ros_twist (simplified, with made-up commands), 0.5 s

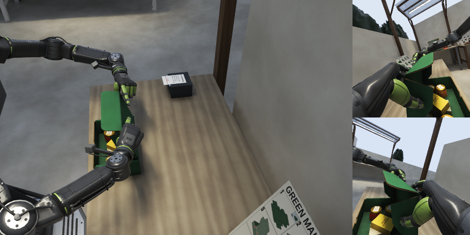R 520 -76 184, -4 72 -69, 52 60 60, 55, tips 17 1 124, 27 102 125, 5 40 63, -10 38 59, -21 38 55. L 520 95 185, -13 -68 -72, -37 71 -60, 63, tips 19 3 125, 14 -110 122, 5 -40 63, -9 -38 59, -21 -38 55. Base. Camera 529 -906 989, 16 73 -67, 98 -20 1

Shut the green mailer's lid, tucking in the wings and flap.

right_twist: {linear: {x: -0.002, y: 0.001, z: 0.001}, angular: {x: 0.00, y: 0.00, z: 0.00}}
right_gripper: {position: 0.036}
right_thumb: {thumb_x: -0.007, thumb_y: 0.010, thumb_z: 0.002}
right_index: {index_x: 0.000, index_y: 0.000, index_z: 0.000}
right_middle: {middle_x: 0.001, middle_y: 0.002, middle_z: 0.004}
right_ring: {ring_x: 0.000, ring_y: 0.000, ring_z: 0.000}
right_little: {little_x: 0.000, little_y: 0.000, little_z: 0.000}
left_twist: {linear: {x: -0.002, y: 0.000, z: 0.000}, angular: {x: -0.01, y: 0.00, z: 0.00}}
left_gripper: {position: 0.059}
left_thumb: {thumb_x: -0.002, thumb_y: 0.000, thumb_z: -0.001}
left_index: {index_x: 0.000, index_y: 0.000, index_z: 0.000}
left_middle: {middle_x: 0.001, middle_y: -0.001, middle_z: 0.002}
left_ring: {ring_x: 0.000, ring_y: 0.000, ring_z: 0.000}
left_little: {little_x: 0.000, little_y: 0.000, little_z: 0.000}
cmd_vel: {linear: {x: 0.000, y: 0.000}, angular: {z: 0.000}}
